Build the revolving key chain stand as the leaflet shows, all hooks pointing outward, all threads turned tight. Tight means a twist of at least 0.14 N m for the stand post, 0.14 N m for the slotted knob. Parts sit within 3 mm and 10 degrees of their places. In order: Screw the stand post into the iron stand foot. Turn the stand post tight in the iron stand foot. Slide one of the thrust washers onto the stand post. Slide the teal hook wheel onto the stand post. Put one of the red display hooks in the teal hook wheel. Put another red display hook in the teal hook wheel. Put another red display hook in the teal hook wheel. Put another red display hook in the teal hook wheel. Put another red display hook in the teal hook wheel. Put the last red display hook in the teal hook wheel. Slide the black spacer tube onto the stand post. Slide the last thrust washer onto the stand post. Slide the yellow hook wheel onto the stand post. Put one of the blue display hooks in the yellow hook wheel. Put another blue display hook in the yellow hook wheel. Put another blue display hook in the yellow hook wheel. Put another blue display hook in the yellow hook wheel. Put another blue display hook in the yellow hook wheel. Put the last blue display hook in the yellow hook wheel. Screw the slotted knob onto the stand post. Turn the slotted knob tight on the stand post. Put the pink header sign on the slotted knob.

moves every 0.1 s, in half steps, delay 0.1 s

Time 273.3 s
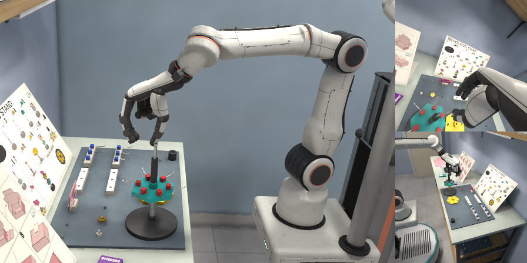C523 R476614508499600493406501535037t521537677i534595678m509596678r486557594l470556585e607552539

hold
hold
R500498500i499501500
Rt500495501i499508502m499495497
Rt500479502i496526503m498477480
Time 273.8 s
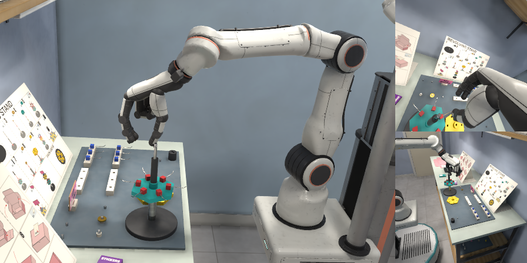C523 R476614508498600494406501535037t521537677i534595678m509596678r486557594l470556585e608552539

Rt500463501i494537501m498470457
Rt501459499i491538498m500474441
Rt501471497i492526496m501489451
Rt500482496i494516496m501496477
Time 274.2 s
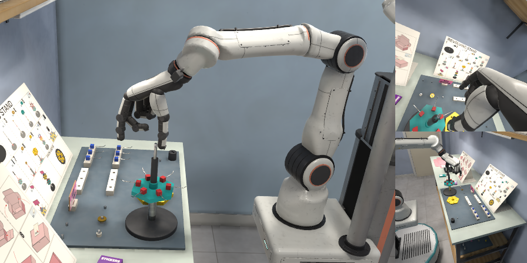C523 R476614507498600494406500535075t521502679i528633680m507564634r486557594l470556585e608552539

Rm501499491
Rm501500496
hold
Rm500501498
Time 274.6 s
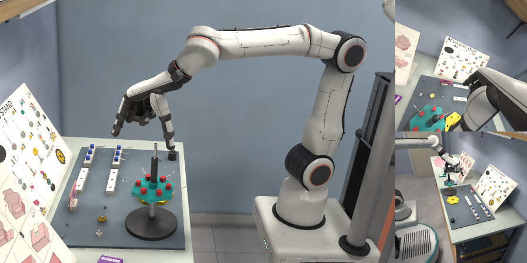C523 R476614508498600494406500535098t521485675i522648676m509561608r486557594l470556585e608552539

hold
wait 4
R492508507500494500500t501510502i500497501
R481518513500486500500t500515502i499492502
R469530520500476502500t500517501i500489501
